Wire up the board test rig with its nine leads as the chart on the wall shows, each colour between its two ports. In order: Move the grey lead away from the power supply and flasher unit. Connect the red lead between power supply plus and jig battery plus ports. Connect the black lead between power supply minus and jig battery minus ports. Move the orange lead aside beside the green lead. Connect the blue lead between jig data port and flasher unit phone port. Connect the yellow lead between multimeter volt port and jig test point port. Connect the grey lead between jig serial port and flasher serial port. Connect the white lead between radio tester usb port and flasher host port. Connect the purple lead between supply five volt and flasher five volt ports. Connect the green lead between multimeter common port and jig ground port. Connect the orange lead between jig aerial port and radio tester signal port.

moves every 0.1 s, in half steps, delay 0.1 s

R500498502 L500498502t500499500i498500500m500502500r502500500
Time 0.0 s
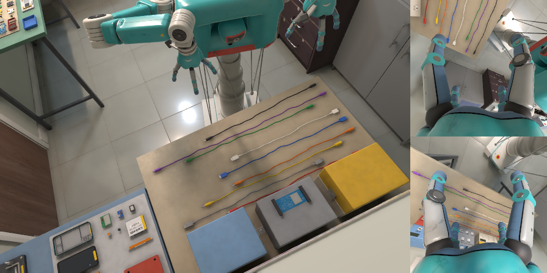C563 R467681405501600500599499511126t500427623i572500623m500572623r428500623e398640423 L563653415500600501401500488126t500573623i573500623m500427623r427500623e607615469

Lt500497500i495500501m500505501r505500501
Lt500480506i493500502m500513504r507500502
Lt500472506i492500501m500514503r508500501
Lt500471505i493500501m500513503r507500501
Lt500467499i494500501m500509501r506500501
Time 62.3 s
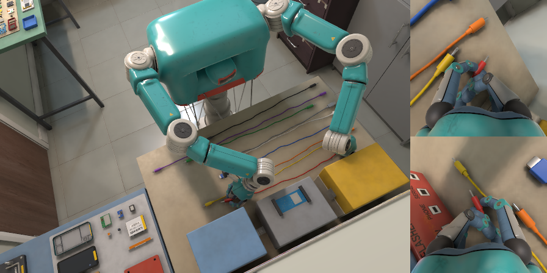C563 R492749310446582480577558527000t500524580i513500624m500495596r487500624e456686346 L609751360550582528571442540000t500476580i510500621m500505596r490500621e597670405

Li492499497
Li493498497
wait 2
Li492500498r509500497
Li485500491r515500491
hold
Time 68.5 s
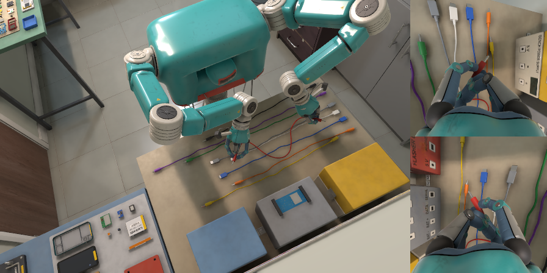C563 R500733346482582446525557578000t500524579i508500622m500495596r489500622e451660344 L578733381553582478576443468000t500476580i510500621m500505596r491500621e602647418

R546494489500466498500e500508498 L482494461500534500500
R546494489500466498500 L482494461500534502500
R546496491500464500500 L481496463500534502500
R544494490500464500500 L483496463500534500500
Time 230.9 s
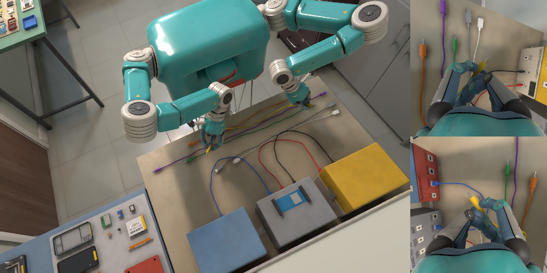C563 R477722353475582448535557574000t500524580i509500622m500495597r490500621e435650341 L571726394556582487580443481000t500476580i510500621m500505597r491500621e605654417

R581482514500466498500 L492480472498528500500e499480508
R583482515498464498500 L492480472498530500500
R581482512498466500500 L494482473500530500500
R580484506500466500500 L497482469500530500500
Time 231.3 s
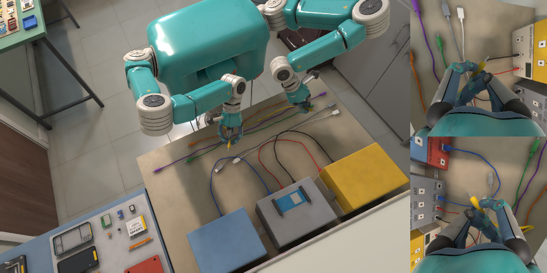C563 R496719356490582443514558581000t500524580i509500622m500495597r490500621e446649346 L569723387551582475574443464000t500476580i510500621m500505597r491500621e605650419

R571490497500466500500 L497484463500532500500
R556498476500468498500 L503492456500532500500
R544504460500470498500 L510498449500534500500
R538508451500472500500 L514500446500534500500
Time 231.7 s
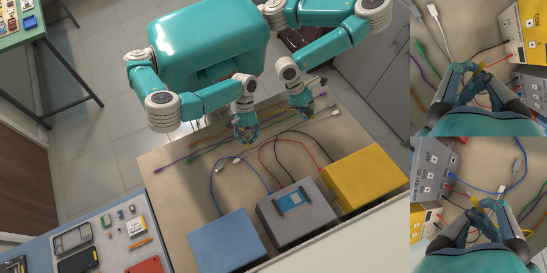C563 R511718352504582443494557582000t500524580i509500622m500495597r490500621e452649348 L569721378544582463563443447000t500476580i510500621m500505597r491500621e607649423

R538510451498472500500 L514500446498534500500
R538510451498472500500 L514500446498534500500
R536510449500472498500 L515500444500534500500
R538514437500476498500 L520504434500532500500
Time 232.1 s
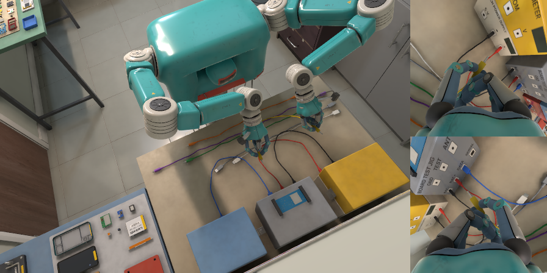C563 R519720343514582444478557579000t500524580i509500622m500495597r490500621e449653345 L572721366534582454549442434000t500476579i510500621m500505597r491500621e610651427

R539518429502484500500 L526508425502526500500e503510496
R534518434 L529510430502518502500e496510487
R525514443 L525508441500510502500e494508485
R516508458500500500500 L516506458500506500500
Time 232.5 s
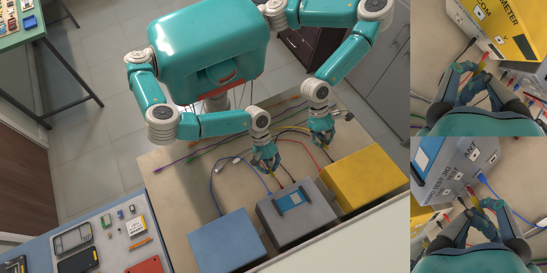C563 R528724328521583448469556577000t500524579i509500622m500495597r490500621e449659343 L578724350524583449535444425000t500476580i510500621m500505597r491500621e611653427

R510504473 L510504471500504500500
R504502488500500500500 L506502487
L502498498
R500496502 L499496504500500500500
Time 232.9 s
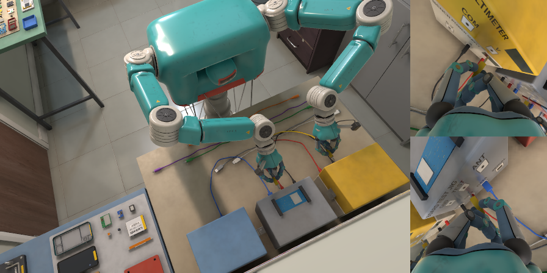C563 R531726321521583448468556577000t500524580i509500622m500495597r490500621e450662343 L581725343522583449533444424000t500476580i510500621m500505597r491500621e610655424

R500496502
hold
hold
L498496502
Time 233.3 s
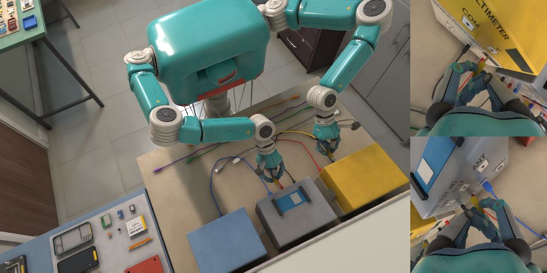C563 R531726321521583448469556577000t500524580i509500622m500495597r490500621e450662343 L581725344522583449533444424000t500476580i510500621m500505597r491500621e610655424

L498496500
R500498498 L501498494
R503498494500500502500 L503500490
R505500493 L503500490
R505498493 L505498491500498498500
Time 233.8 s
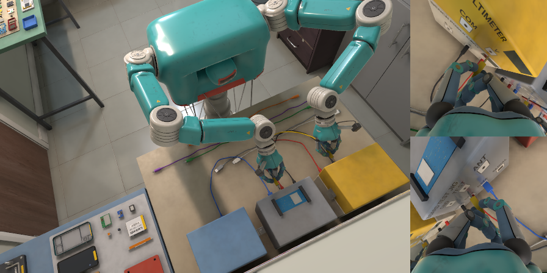C563 R531726320521583448468556577000t500524580i509500622m500495597r490500621e451662344 L581726342522583449533444424000t500476580i510500621m500505597r491500621e609655423

R503498494 L503496492
R501496496 L501496494
R500496498 L503496496
R500496498
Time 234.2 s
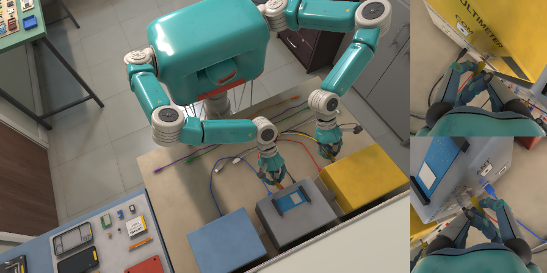C563 R532726318520583448468556577000t500524580i509500622m500495597r490500621e452663344 L582726340524583449533444424000t500476579i510500621m500505597r491500621e609655422

L500498500
hold
hold
R500498498 L500496498
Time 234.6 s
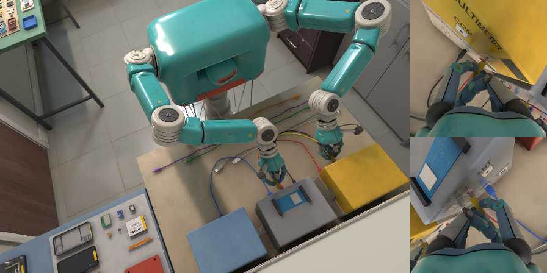C563 R532726318521583448468556577000t500524579i509500622m500495597r490500621e452663344 L582726340523583449533444424000t500476580i510500621m500505597r491500621e609656422

R503498494 L503498494
R503496494500502500500 L505500495500504500500
R503496496500504500500 L505500497498506500500
R501498494498498500500 L503498496498498500500
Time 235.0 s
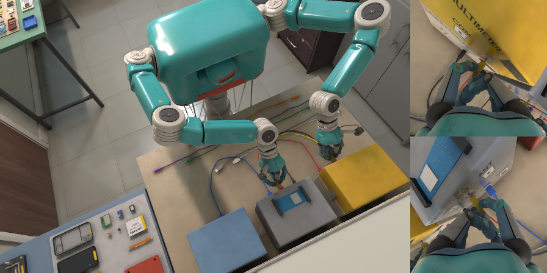C563 R533726317520583448468555577000t500524580i509500622m500495597r490500621e452663344 L583726339523583449533444424000t500476580i510500621m500505597r491500621e609656422

R499498494498490500500 L499498494500490500500
R499496494500498500500 L501496494500498500500
R503496496500510500500 L505496495500508500500
R505498497500502500500 L505498497500502500500
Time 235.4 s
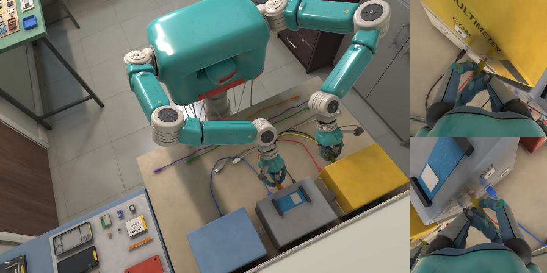C563 R532726317521583449467556576000t500524580i509500622m500495597r490500621e452663344 L583726339524583449534444424000t500476580i510500621m500505597r491500621e608656421

R499498494500492500500 L501498494498492500500
R497498493498498500500 L499498496500496500500
R503496496498506500500 L502498500500506500500
R504496499
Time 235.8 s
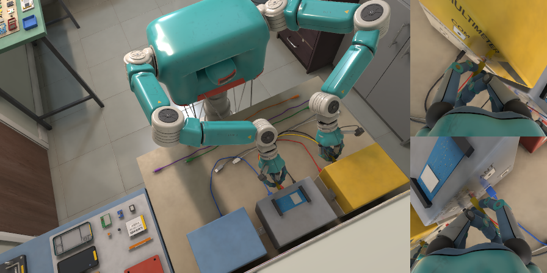C563 R532726317521583448467556576000t500524580i509500622m500495597r490500621e452664344 L583726338524583450534444425000t500476580i510500621m500505597r491500621e608656421

R498496498500500498500 L500498500500500500500
hold
L500498500500498500500
hold
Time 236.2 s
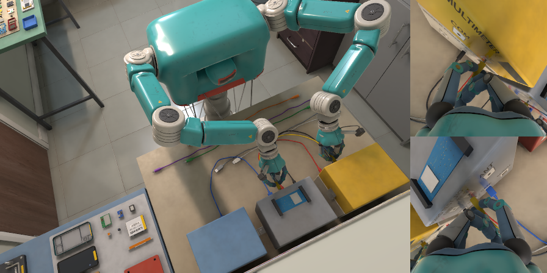C563 R533726317521583448468556577000t500524580i509500622m500495597r490500621e452664344 L583726338523583449533444424000t500476579i510500621m500505597r491500621e609656422

hold
R499498496 L500498498
hold
R501498494500504500500e507492505 L503498496500504500500
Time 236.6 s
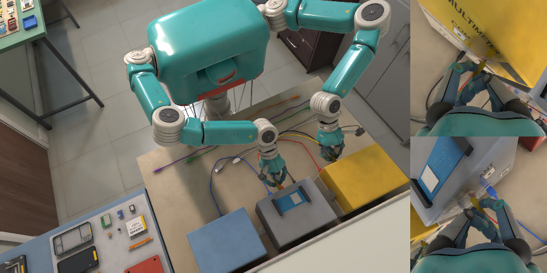C563 R533726317521583448468556577000t500524579i509500622m500495597r490500621e452664344 L583726338523583449534444424000t500476580i510500621m500505597r491500621e609656421

R501498494500506500500e509494505 L503498496500506500500
R501496494498498500500 L501498496500498500500
R497498495500490500500 L499498496500490500500
R496498497500498500500 L501498496500498500500
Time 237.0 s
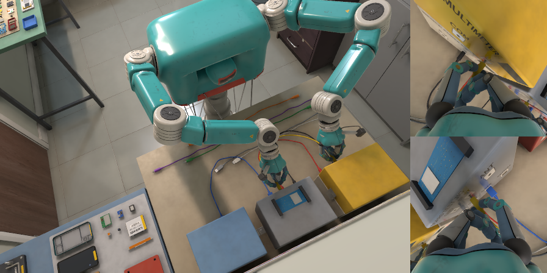C563 R533726317520583448468556577000t500524580i509500622m500495597r490500621e452663344 L583726338523583449533444424000t500476580i510500621m500505597r491500621e608656421

R502498498500508500500 L504498499498508500500
R502498498500502500500 L502498498498502500500
R496498497500492500500 L499498496500492500500
R496498497500496500500 L499498496500496500500
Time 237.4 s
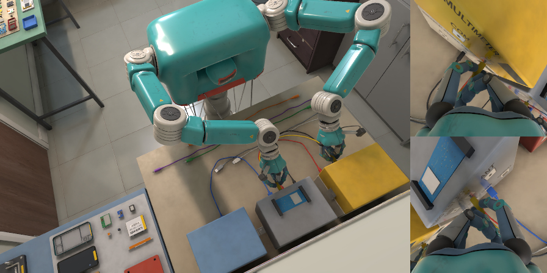C563 R533726316520583448468556577000t500524580i509500622m500495597r490500621e452663344 L583726338523583449533444424000t500476580i510500621m500505597r491500620e609656421

R502498500500506500500 L502498498500506500500
R502498502 L502498500
R497498504500500500500 L500498502500500500500
hold
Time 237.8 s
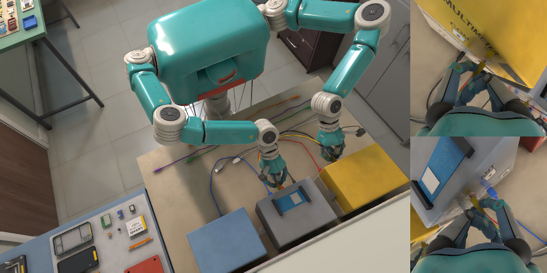C563 R533726316520583448468556577000t500524580i509500622m500495597r490500621e452663344 L583726338522583449533444424000t500476580i510500621m500505597r491500620e609656421

L500498500500498500500
hold
hold
Li501500498r499500498
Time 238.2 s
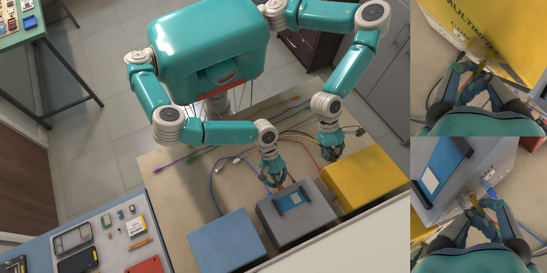C563 R533726316521583448468556577000t500524580i509500622m500495597r490500621e452663344 L583726338523583449534444424000t500476579i510500621m500505597r491500620e609656421

Li507500499r493500499
Lr493500499
Li507500499r493500499
Li506500501r493500501
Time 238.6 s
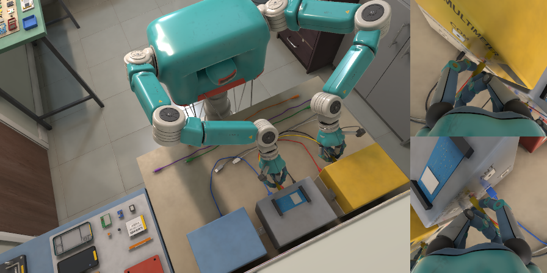C563 R533726316521583448468556577000t500524579i509500622m500495597r490500621e452663344 L583726338523583449534444424000t500476580i514500620m500505597r487500619e609656421

Li502500503r497500503
Li498500502r501500502
Li497500502r503500502
Li498500501r502500501
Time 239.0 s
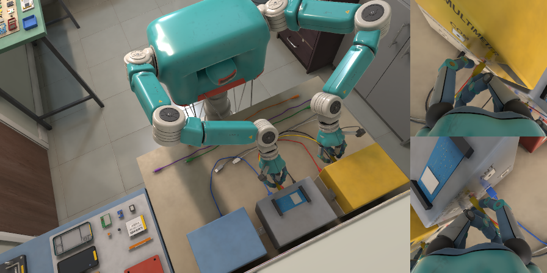C563 R533726316521583448468556577000t500524580i509500622m500495597r490500621e452663344 L583726338523583449534444424000t500476580i519500622m500505597r481500621e608656421

Lr500500501
hold
Lr500500501
Ri500500498r499500498
Ri507500500r493500500
